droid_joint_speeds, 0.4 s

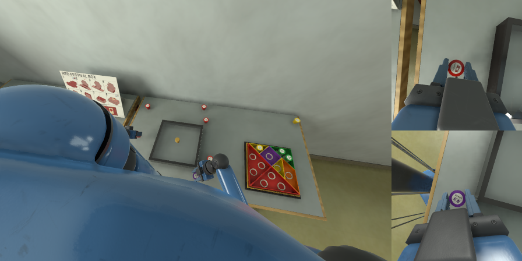R joints -46 -9 111 30 -96 -79, 219 85 79, -30 40 -86, 77 64 2, 40. L joints 70 -2 104 25 -85 -56, 306 561 75, 48 11 -87, 22 -98 0, 39. Torso joints 722. Base. Camera 90 28 850, 45 20 -87, 41 -91 0

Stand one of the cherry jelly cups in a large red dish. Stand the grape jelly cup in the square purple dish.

[0.88, 0.00, 0.17, 0.02, -0.41, -0.63, 0.61, -0.60, -0.24, 0.48, -0.10, -0.10, 0.37, 0.60, 0.000, 0.000, 0.000, 0.000]
